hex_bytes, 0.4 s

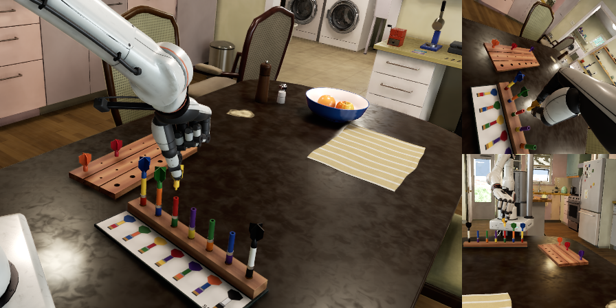R -65 472 851, 17 98 5, 2 -6 100, 0, tips 21 53 176, 23 77 178, 9 64 90, -14 60 79, -31 60 72. Camera 659, 5 45 89, 99 -11 0

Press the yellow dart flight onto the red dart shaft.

81B80089E7ED7ED802FFF800800800800800800800800800800800800800800800
